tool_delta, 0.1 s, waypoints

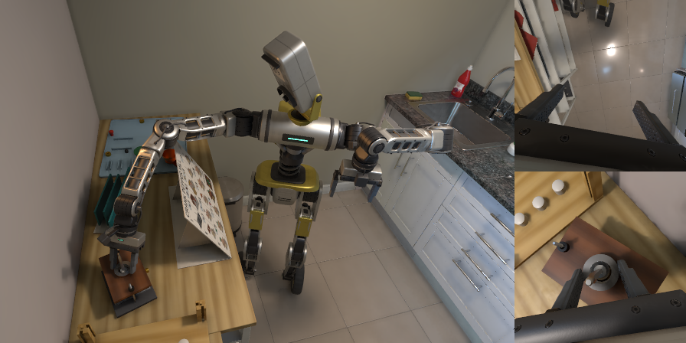R -347 938 578, -9 90 -43, -98 0 20, 54. L 354 702 722, 0 100 0, 99 0 -11, 110. Base. Camera 1047, 5 66 75, 100 -8 0

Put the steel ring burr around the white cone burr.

R499500502500500500490 L501500500 B500500500
